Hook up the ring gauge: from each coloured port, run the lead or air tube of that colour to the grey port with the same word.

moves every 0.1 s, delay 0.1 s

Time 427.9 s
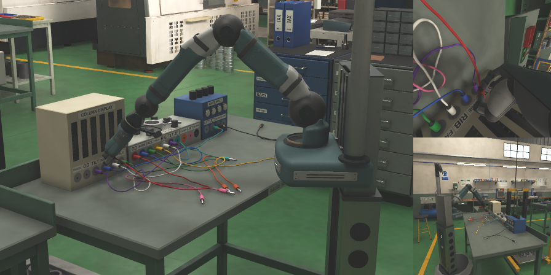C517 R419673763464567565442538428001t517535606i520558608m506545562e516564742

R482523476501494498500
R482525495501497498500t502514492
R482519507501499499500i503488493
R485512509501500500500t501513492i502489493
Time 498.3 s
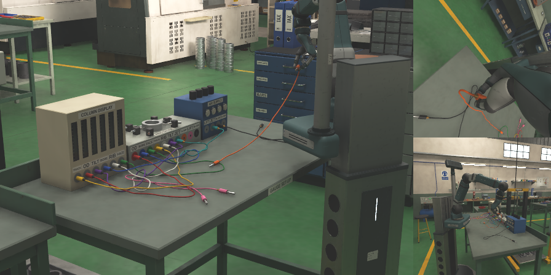C517 R597625918456590507567538437000t508532624i518548624m506545563e612546844

R460514472497493497500t505504499i500497499
R461514471496492497500i500495498m500500501
R465515470496493496500t503507499i501493498
R467516469497493496500t501508498i501492497
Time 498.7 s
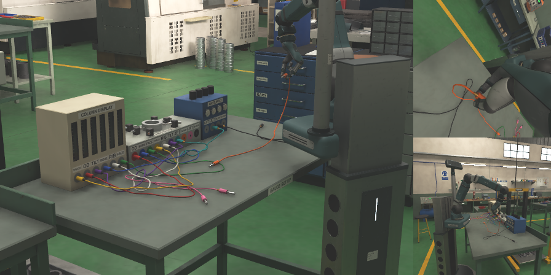C517 R581631907460592499574531440001t511531624i517550625m506545563e606546842

R469515467497492496500t502510497i502491496m500500499
R471515466497491497500t502512497i502490496
R474516467496488498500t503513496i502489495
R476516468494483500500t503512497i501490496
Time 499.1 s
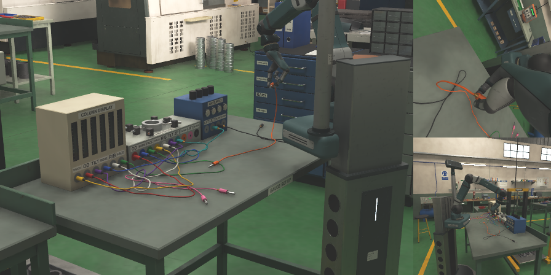C517 R567638893467594491582524448000t510532624i518549624m506545563e600545839

R480516473492477504500
R484514478490472508500
R488511485488470510500t504509498i502491496
R491510491487470511500t503505499i501495498
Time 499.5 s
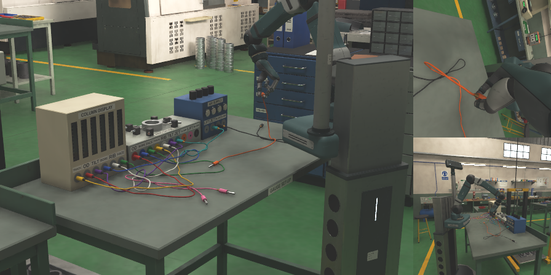C517 R557645879469590470594524475000t509532624i517549624m506545563e594546837

R492509495488470512500i500497499m500500501
R492508496488470513500t503505499i500497499
R492507496488471513500m500500502
R492508496488471512500i501495498
